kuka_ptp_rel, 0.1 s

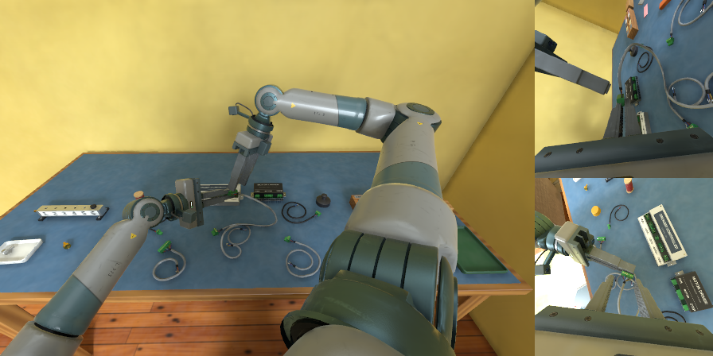R joints -18 93 28 117 -73 77 22, 496 -474 188, 21 34 -92, 13 -94 -31, 48. L joints 58 -15 -66 72 -98 43 -102, 529 -465 137, -12 -93 -36, -34 38 -86, 6. Torso joints 652. Camera 128 -100 596, 46 -66 -60, -82 -57 1

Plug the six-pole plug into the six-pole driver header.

R: PTP_REL {A1 -1.63, A2 -0.23, A3 1.16, A4 0.02, A5 -0.30, A6 -0.38, A7 2.95}
L: PTP_REL {A1 -0.15, A2 0.01, A3 0.02, A4 0.02, A5 0.00, A6 -0.12, A7 -0.64}
L: GRIP(0.2)
